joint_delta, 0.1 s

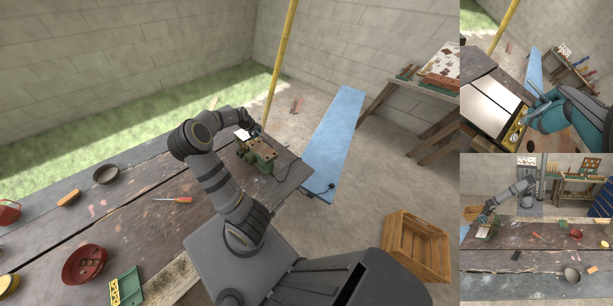R joints -17 47 -68 106 18 32 51, 375 -345 976, 1 -2 -100, -16 -99 2, 2, tips 12 33 104, 20 49 106, 5 46 104. Torso joints 594. Base. Head -38 52. Camera -2 112 1560, 49 -39 -78, -62 -78 0

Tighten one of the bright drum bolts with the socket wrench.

R418570454546491442568498t501508497i499491497m500500500 B500500500 E500500
